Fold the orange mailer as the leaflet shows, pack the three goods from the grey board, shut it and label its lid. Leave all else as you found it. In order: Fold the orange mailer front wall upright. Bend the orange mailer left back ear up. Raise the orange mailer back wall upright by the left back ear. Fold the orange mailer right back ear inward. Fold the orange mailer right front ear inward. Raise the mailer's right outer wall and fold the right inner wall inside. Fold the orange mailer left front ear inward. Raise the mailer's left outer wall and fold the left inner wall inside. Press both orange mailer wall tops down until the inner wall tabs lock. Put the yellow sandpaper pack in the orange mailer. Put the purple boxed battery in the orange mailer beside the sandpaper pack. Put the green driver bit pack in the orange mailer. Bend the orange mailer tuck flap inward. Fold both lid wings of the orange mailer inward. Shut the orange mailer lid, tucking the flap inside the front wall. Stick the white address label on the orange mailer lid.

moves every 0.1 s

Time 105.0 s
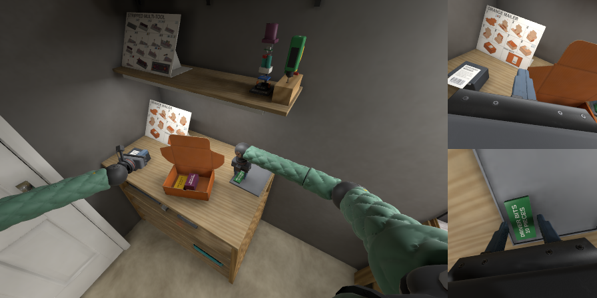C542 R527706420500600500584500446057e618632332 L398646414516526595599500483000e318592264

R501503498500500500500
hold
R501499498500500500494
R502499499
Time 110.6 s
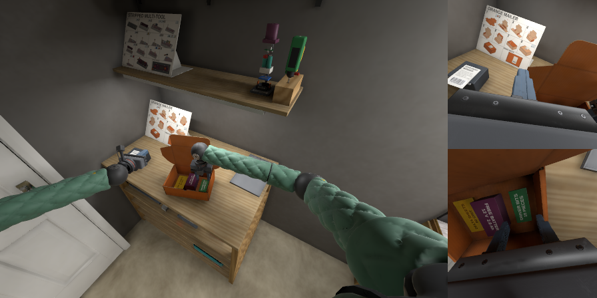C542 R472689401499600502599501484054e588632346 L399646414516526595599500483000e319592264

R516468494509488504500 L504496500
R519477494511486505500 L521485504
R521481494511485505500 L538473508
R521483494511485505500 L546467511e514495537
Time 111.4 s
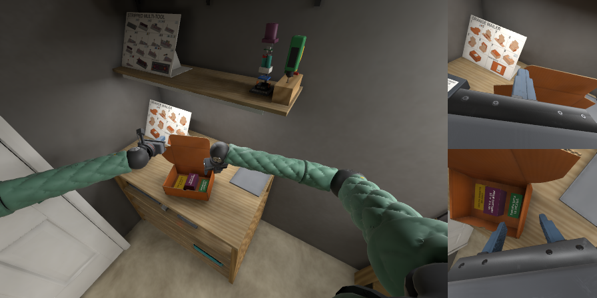C542 R487668396479593529595512529065e618622340 L426627421516526595599500483000e326588284

R519483496511485505500 L549481519e530504546
R519485499511485505500 L549494525e535509547
R519487502511486505500 L545503527e537513544
R517488506511486505500 L528504517e526510528
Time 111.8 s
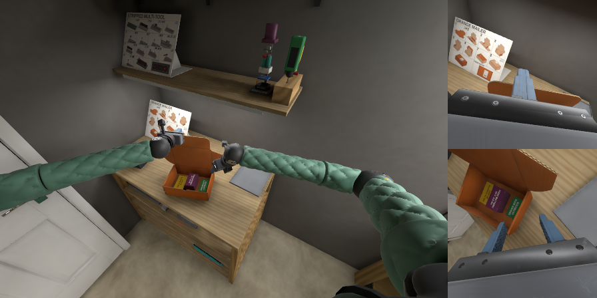C542 R494662396465586538585512551065e633617333 L446623432516526595599500483000e339591302

R515490510511486505500 Le511504511
R513491513511485505500 L499498497
R511493515511485505500
R511494520512486505500
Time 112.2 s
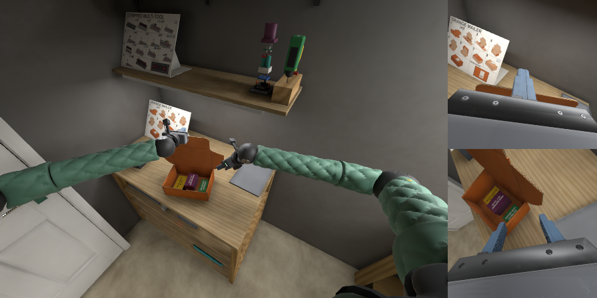C542 R500659402450576542571507570065e643611328 L448624433516526595599500483000e340592303

R511495520511487505500
R507497512506492503500
R502498504
hold
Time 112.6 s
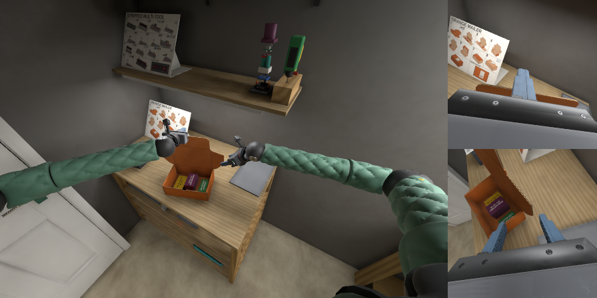C542 R503658408442569543561503579065e647608326 L448624433516526595599500483000e340592303

hold
hold
hold
R499499498 L499498498
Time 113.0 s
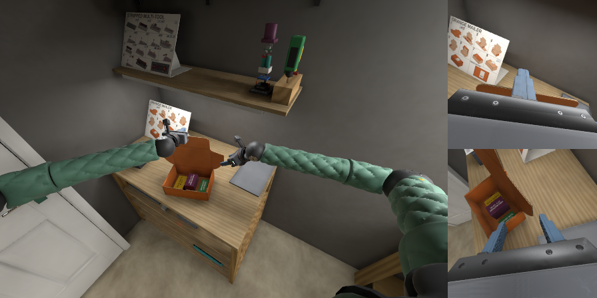C542 R503658408442569543561503579065e647608326 L448624433516526595599500483000e340592303

R498499497 L498498498
L498498498
hold
R499498498
hold
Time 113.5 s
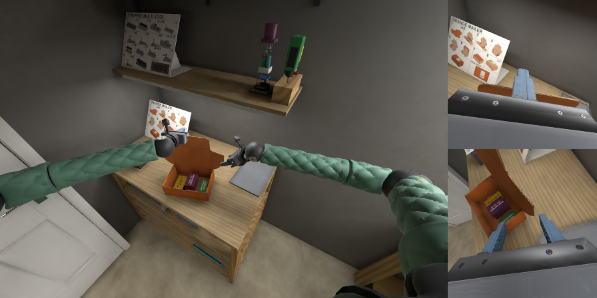C542 R503658408442569543561503579065e647608326 L448624432516526595599500483000e340592303

L500501497
L499512493
L499521488e503515496
L498516483501499500500e501511495
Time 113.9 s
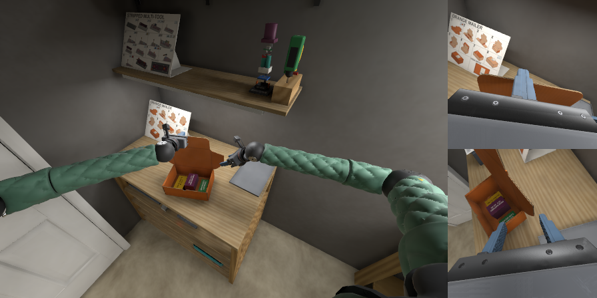C542 R503658408442569543561503579065e647608326 L447628430516525595599500484000e339595301

L497511479
L497518477
L496525476
L497533479
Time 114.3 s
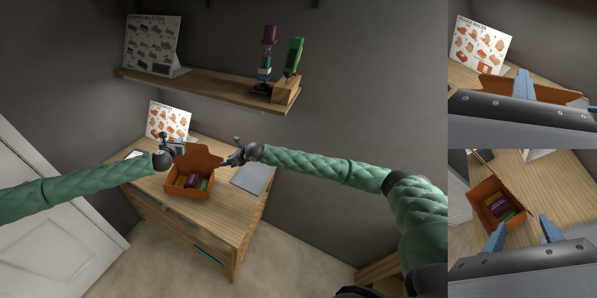C541 R502658409442569543561503579065e646609329 L445632421515523596599500484000e336598297

L498540484e500514492
L499532490e501511495
L496519490
L487488490
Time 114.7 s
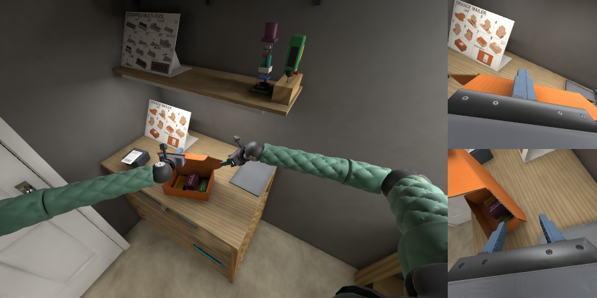C542 R503658408442569543561503579065e647608326 L444643414515526595599500484000e336603290

L476464492499502501540
L469469496498508503540e477463487
L465485499496514504540e476458485
L465500502494517505540
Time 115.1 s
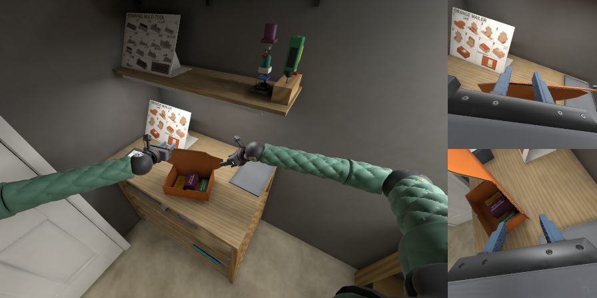C542 R503657408442569543561503579065e647608327 L431633415527531591595504470051e325589283

R499500501 L468509504494517506524
L469512504494518506500
L471512503495517506500
L473509502495515505500
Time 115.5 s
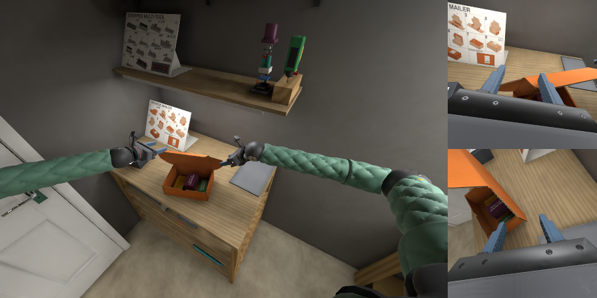C542 R503658408442569543561503579065e647608327 L418639416546541579584508447065e319572279

L477508500495514505500
L477507501496514505500
L476509502495515506500
L475510503495516506500
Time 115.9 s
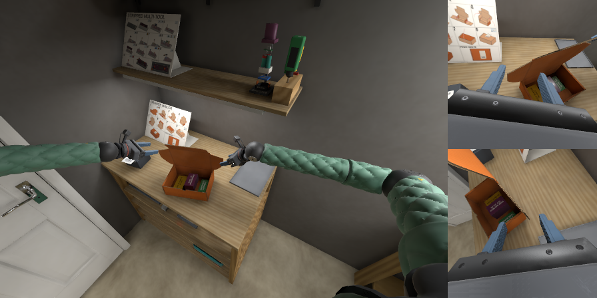C542 R503658408442569543561503579065e647608327 L407643417559549564570510429065e321552285

L478512503495516506500e521468534
L482516504494517507500e523482536
L491518506494517507500e524495536
L499522506494518507500e526509539
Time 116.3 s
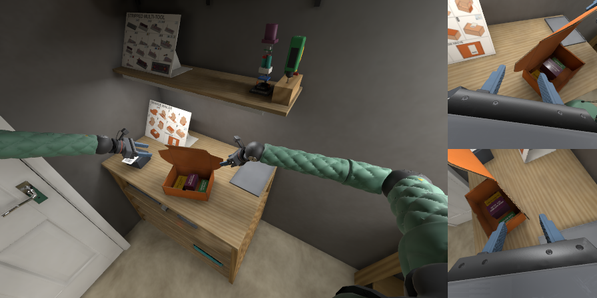C542 R503658408442569543561503579065e647608326 L400651419568560543548509413065e328542296

L507526507494518506500e526523537
L509522507495514505500e524525533
L506513503497507503500e517517522
Le510509513
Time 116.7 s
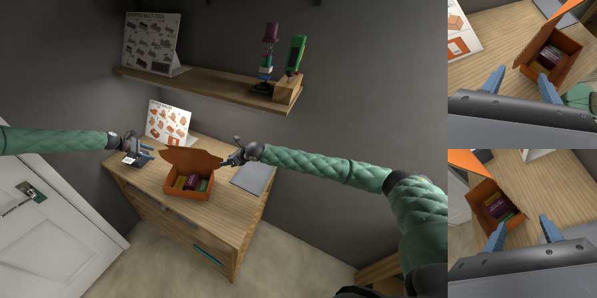C542 R503658407442569543561503579065e647608325 L402659422570566528532505405065e335548305

hold
hold
hold
hold
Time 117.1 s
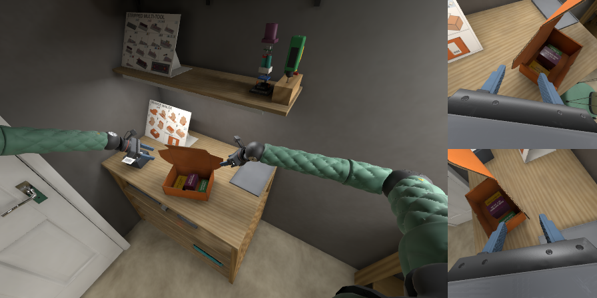C542 R503658408442569543561503579065e647608326 L402659422570566528532506406065e335548306

L502500501
hold
hold
hold
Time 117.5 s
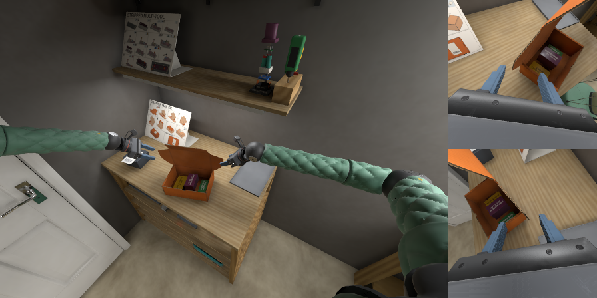C542 R503658407442569543561503579065e647608326 L403659422570566528532506406065e335548306

R493507499505500499500e495501505 L509506501502501500500e507521509
R485517500509501499500e481521504 L517515504503502500500e509533511
R481521501510502498500e476534500 L520519505504502500500
R481521500509502498460 L519517505504501500460
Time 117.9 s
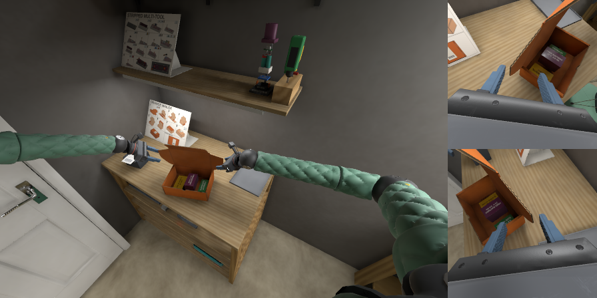C542 R497665408444565552563492578065e643615326 L409665424571564529530510405065e337556308

R487512497506504499460 L513509499502498499460
R493504492502506500460 L507503493501495499460
R497498492501504501460 L503497493501496499460
R499498495500502501466 L502497495500498500468
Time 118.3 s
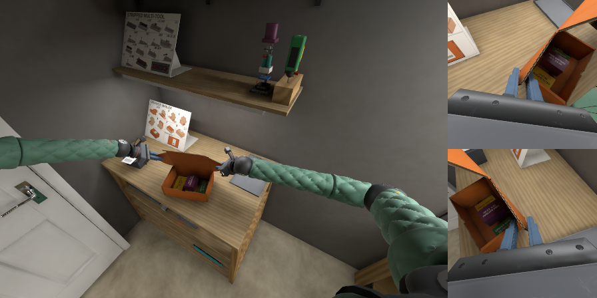C542 R494667406447563557567489574010e638623323 L412668422570563533534511407008e336559307

R497500496500507501500 L503499494500493499500
R495501495500514501500 L501500493500486499500
R494500493500517502500 L501500491500483498500
R494500493500518502500 L502500491499482498500
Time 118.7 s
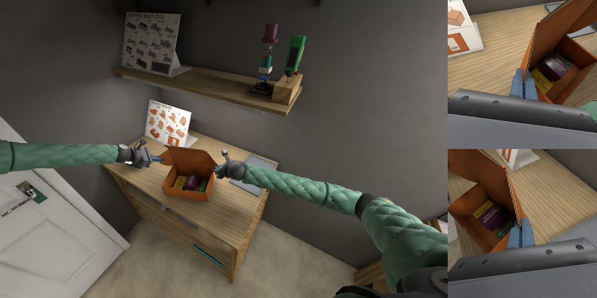C542 R491668404458562566580491559003e632632320 L414668420564562546552510415002e333558303

R494500494501518502500 L503500492499482498500
R494499495501517502500 L504500493500483498500
R494499496500517503500e470524497 L505500493500483498500
R494499496500517503500e468522498 L506500494499483498500
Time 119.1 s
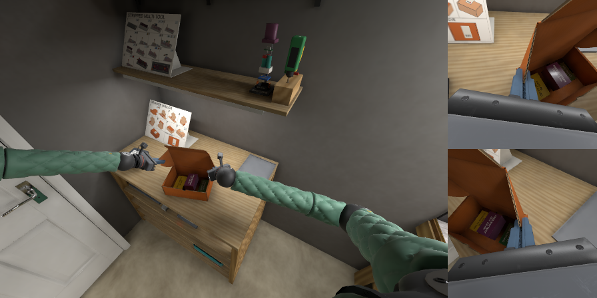C542 R488668403472560575591493540003e622645317 L416668418553560560570508429002e330558300

R495499497501517502500e467521498 L507500494500484498500
R494499497501517502500e465521498 L508500494500484498500
R494499497501517502500e464520498 L508500494500484498500
R493499497500517502500e462518499 L508500495500483497500
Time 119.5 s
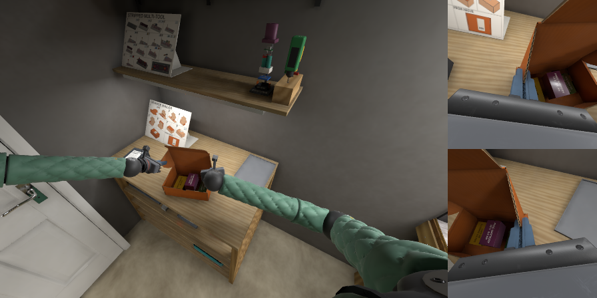C542 R485668402492559581599496513003e609653315 L419668415537559572587505452002e330561298

R493499498500517502500e461516499 L509499496500483497500
R493499498501518502500e461515499 L509499496500484498500
R494499499501517502500e462513500 L510499496500484498500
R493498500501517502500e461511501 L510499496500484498500
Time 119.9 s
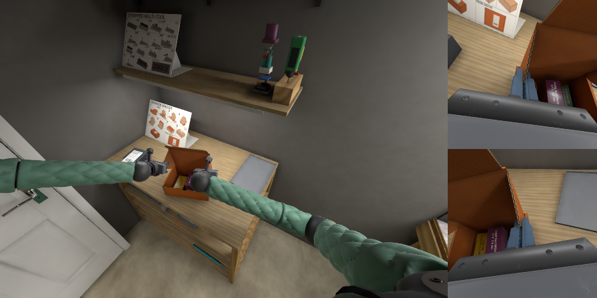C542 R481669402511558581599499487003e594660314 L422669414519558579597501476002e331567300

R493498500501517502500e460509502 L510499497500484497500
R493499500502516502500 L509500497501485497500
R495502496507511501500 L507503494506489497500e507525503
R497506492512506499500 L504507491512494497500e503536493
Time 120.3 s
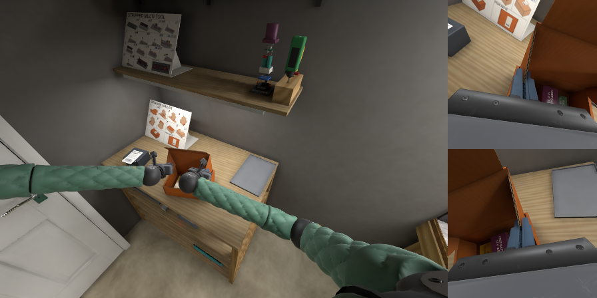C542 R479670401526552581594503467002e580664312 L425670412506552585600497495002e334574302

R498508489515502498500 L501509489515498497500e499540485
R499508489515501497500 L500510490515499497500e500538485
R499509491515501497500 L499511491515500497500e502536486
R500510492515500497500 L499512491515500497500e504534488
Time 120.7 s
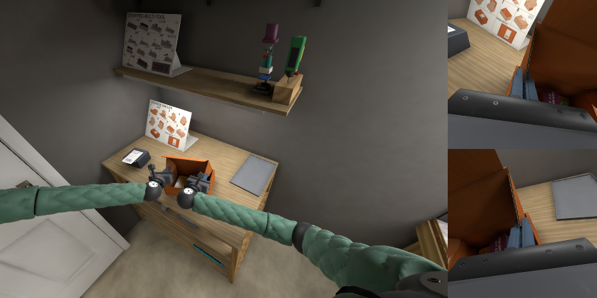C542 R477674398529531590594507467002e582666310 L424674409507531595600493495002e333589294

R500511492515500497500 L499512492515500498500
R500511493514501497500 L500513492515500498500
R500511493514501497500 L500513493515500497500
R500510494513500497500e494499502 L500513494513500498500
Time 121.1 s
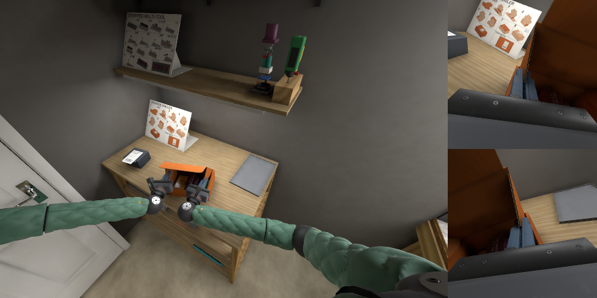C542 R477680395530509595595510469002e582667308 L424679406508508599599490493002e335603289

R501506496508500498500 L501508496508500499500
hold
hold
hold
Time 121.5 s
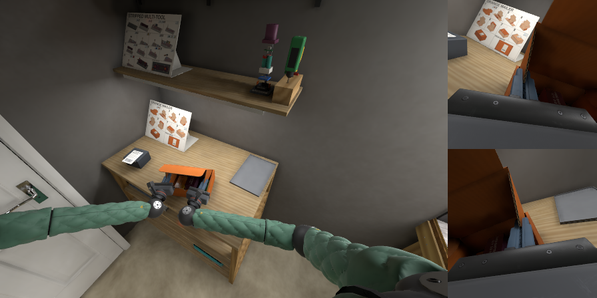C542 R477681394530504595595510470002e582667308 L424681406508504600599490493002e337606288

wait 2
R502498500
R503498501
R503498501500501500500
R503498500
